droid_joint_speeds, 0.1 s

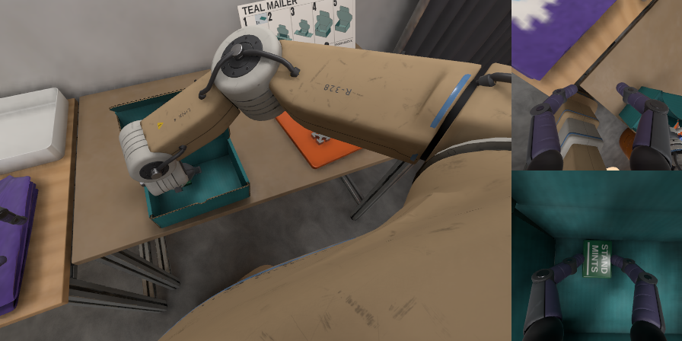R joints 82 -12 -121 68 -63 -28 -83, 475 -58 21, 50 -11 -86, -22 -98 0, 39, tips 0 -27 145, 0 29 146. L joints 109 49 -122 116 -48 -12 -81, 441 270 147, 37 -19 -91, 52 -77 38, 60, tips 0 39 146, 0 -38 146. Torso joints 535. Base. Head -34 57. Camera 77 -37 591, 44 -31 -84, -56 -83 0

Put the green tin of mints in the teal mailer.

[0.00, 0.04, -0.02, 0.07, 0.01, -0.03, 0.03, 0.81, 0.000, 0.000, 0.000, 0.000, 0.000, 0.000, 0.00, 0.00, 0.00, 0.00, 0.00, 0.00, 0.00, 0.52, 0.000, 0.000, 0.000, 0.000, 0.000, 0.000, 0.000, 0.000, 0.000, 0.00, 0.00, 0.00]
